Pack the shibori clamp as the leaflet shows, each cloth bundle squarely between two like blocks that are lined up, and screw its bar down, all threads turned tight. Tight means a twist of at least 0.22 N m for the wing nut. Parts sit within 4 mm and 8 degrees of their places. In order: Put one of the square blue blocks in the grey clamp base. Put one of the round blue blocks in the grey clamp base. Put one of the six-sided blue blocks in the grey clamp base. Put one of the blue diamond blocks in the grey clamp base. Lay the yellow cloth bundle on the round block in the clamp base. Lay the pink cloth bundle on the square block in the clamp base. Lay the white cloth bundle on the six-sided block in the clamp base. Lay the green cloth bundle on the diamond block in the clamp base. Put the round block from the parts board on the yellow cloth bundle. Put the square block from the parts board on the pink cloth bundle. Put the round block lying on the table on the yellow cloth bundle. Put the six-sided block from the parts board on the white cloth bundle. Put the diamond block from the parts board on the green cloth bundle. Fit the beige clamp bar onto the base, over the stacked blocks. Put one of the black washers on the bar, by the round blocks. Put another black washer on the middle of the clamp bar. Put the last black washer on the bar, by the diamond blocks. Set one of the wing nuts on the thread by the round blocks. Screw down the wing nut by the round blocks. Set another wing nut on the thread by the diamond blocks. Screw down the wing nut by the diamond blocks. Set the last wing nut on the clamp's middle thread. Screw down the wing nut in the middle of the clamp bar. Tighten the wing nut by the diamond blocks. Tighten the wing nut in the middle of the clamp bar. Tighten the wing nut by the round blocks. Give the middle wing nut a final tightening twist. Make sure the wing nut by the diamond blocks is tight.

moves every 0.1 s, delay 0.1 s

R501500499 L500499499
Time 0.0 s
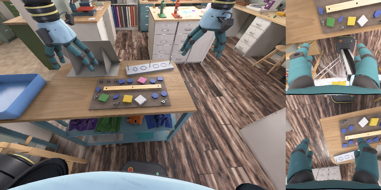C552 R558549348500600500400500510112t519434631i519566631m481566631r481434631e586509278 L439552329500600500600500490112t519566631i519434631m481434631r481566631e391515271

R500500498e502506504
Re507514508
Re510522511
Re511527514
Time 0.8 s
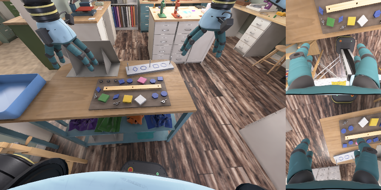C552 R558549348500600500400500510112t519434631i519566631m481566631r481434631e590518283 L439552329500600500600500490112t519566631i519434631m481434631r481566631e391515271

hold
R501500499
hold
hold
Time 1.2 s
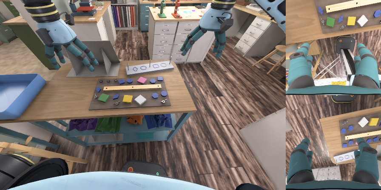C552 R558550348500600500400500510112t519434631i519566631m481566631r481434631e591525286 L439552329500600500600500490112t519566631i519434631m481434631r481566631e391515271

hold
hold
B503499506
B508498518
B515498532
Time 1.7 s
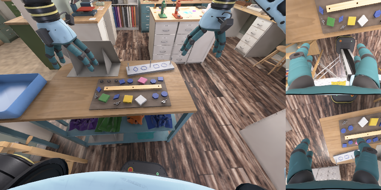C552 R558549348500600500400500510112t519434631i519566631m481566631r481434631e591525287 L439552329500600500600500490112t519566631i519434631m481434631r481566631e391515272

B522497544
B527496555
B531495565
B534495572
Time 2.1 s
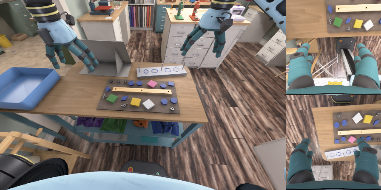C552 R558550349500600500400500510112t519434631i519566631m481566631r481434631e590525287 L439552329500600500600500490112t519566631i519434631m481434631r481566631e391515272

R500498497 B536495575
B536495576
B536495575
B534496571
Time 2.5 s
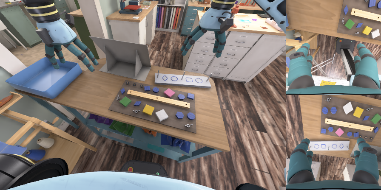C552 R558549348500600500400500510112t519434631i519566631m481566631r481434631e592525282 L439552329500600500600500490112t519566631i519434631m481434631r481566631e392515272

B531496564
B526496555
B520497543
B514498530
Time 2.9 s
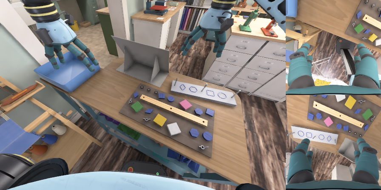C552 R558549348500600499400500510112t519434631i519566631m481566631r481434631e592525283 L439552328500600500600500490112t519566631i519434631m481434631r481566631e392515271

B508498517
hold
hold
hold
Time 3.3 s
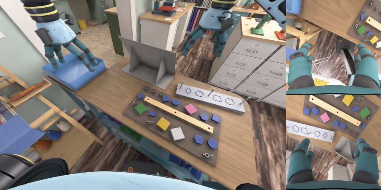C552 R558549348500600500400500510112t519434631i519566631m481566631r481434631e591525286 L439552328500600500600500490112t519566631i519434631m481434631r481566631e391515271

hold
hold
hold
hold
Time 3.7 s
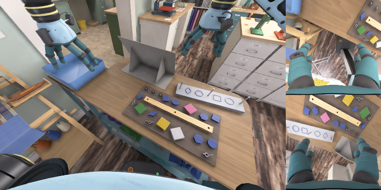C552 R558549348500600500400500510112t519434631i519566631m481566631r481434631e591525286 L439552329500600500600500490112t519566631i519434631m481434631r481566631e391515271

hold
R501497498 L501497498
R501491499e498492501 L500491499e501491501
R500482499e498483501 L500482499e501482501
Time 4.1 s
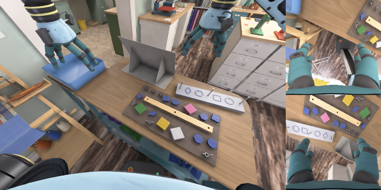C552 R558549348500600500400500510112t519434631i519566631m481566631r481434631e591525286 L439552329500600500600500490112t519566631i519434631m481434631r481566631e391515271

R500473499e497474501 L500472499e502474502
R500468498e496471501 L501467498e502471502
R500468498e497471501 L501468498e502471502
R500470498e498472501 L501470499e502471502
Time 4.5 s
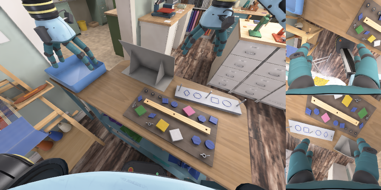C552 R558548348500600500400500510112t519434631i519566631m481566631r481434631e590526286 L439550329500600500600500490112t519566631i519434631m481434631r481566631e392516271

R501473499e499473501 L500473499e501472501
R501479499e501476501 L500479499e500474501
hold
hold
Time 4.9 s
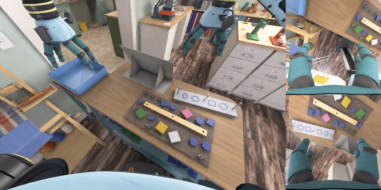C552 R558549348500600500400500510112t519434631i519566631m481566631r481434631e590526286 L439551329500600500600500490112t519566631i519434631m481434631r481566631e392516271

hold
hold
R498510498500498500500t500502500i500498500m500498500r500502500e502501500
R495523498500496500500t500512500i500488500m500488500r500512500e506503498
R491540498500493500500e509505497
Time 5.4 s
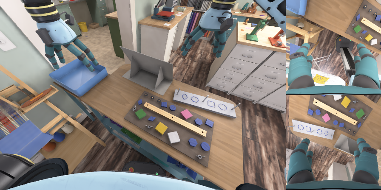C552 R558549348500600500400500510112t519434631i519566631m481566631r481434631e591525286 L439552329500600500600500490112t519566631i519434631m481434631r481566631e391515271

R489552498500490500500t500511500i500489500m500489500r500511500e510511499
R486562498500486500500t500511499i500490499m500490499r500510499e510518501 L501499499
R485567498500484501500t500511500i500489500m500489500r500511500
R484570497500482501500t500511500i500489500m500489500r500511500
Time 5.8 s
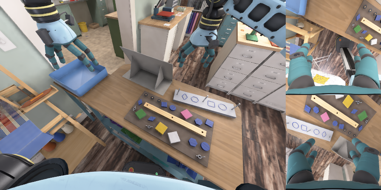C552 R555562348501600500400501502090t519447631i519553632m481553632r481447631e594528286 L439552329500600500600500490112t519566631i519434631m481434631r481566631e391515271

R484571497500481501500t500512500i500488500m500488500r500512500
R484572497500480501500t500512500i500489500m500489500r500511500
R484572497500480501500t500512500i500489500m500489500r500511500
R484572497500480501500t500505500i500488500m500488500r500512500
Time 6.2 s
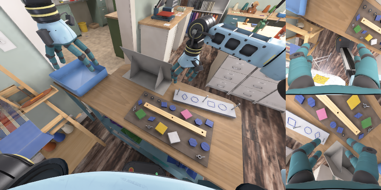C552 R549588348500600499402500479059t519464631i519539631m481539631r481461631e596537287 L439552329500600500600500490112t519566631i519434631m481434631r481566631e391515271

R484572498501480500500t500505500i500495500m500495500r500505500
R484572498501480500500t500503500i500495500m500495500r500505500
R484571498501481500500t500505499i500495499m500495499r500505499
R485568498501483501500t500510497i500484496m500484496r500516496
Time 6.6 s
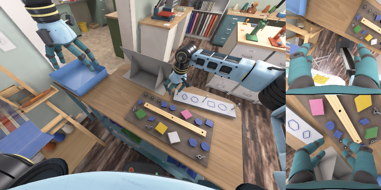C552 R545608348500600499408500461043t519471631i519530631m481530631r481470631e593547290 L439552329500600500600500490112t519566631i519434631m481434631r481566631e391515271

R486564498501486501500t500501500i500498500m500498500r500502500
R488554498501489500500t500498501
R491543498501492500500
R494527499
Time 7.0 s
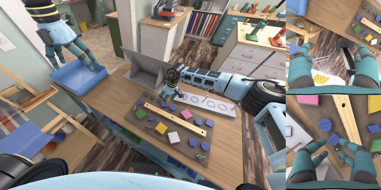C552 R539632347500600499417499444032t519475631i519523631m481523631r481476631e589557292 L439552329500600500600500490112t519566631i519434631m481434631r481566631e391515271

Rt500499500i500502500m500502500r500498500
R499505499501499500500
hold
hold
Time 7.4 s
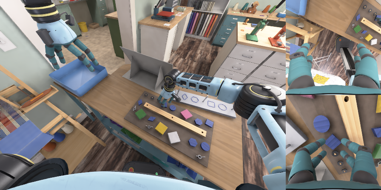C552 R538639347500600499420500441037t519473631i519527631m481527631r481473631e586560293 L439552329500600500600500490112t519566631i519434631m481434631r481566631e391515271

hold
R501499499
hold
R502498498
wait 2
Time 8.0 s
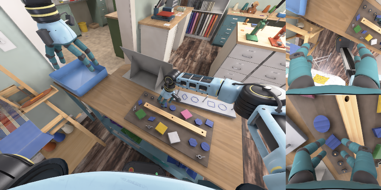C552 R538639347500600500420500440038t519473631i519527631m481527631r481473631e587560293 L439552329500600500600500490112t519566631i519434631m481434631r481566631e391515271

hold
hold
R500508500
R500516501
R500520500
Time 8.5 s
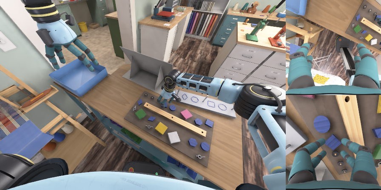C552 R538640347500600500420500440038t519473631i519527631m481527631r481473631e587560293 L439552329500600500600500490112t519566631i519434631m481434631r481566631e391515271

R501518500t500506500i500494500m500494500r500506500
R501514499t500502500i500497500m500497500r500503500
R500509499t500508498i500487497m500487497r500512497
Rt500505500i500495500m500495500r500505500
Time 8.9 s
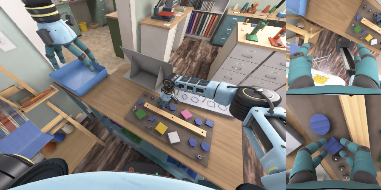C552 R538645348500600500420500440031t519476631i519524631m481524631r481476631e585564293 L439552329500600500600500490112t519566631i519434631m481434631r481566631e391515271

Ri500496500m500496500r500504500
Rt500499501i500500501m500500501r500500501
Rt500506497i500488496m500489496r500511496
Rt500513494i500478490m500478490r500522490
R501500499t500517493i500473487m500474487r500527487
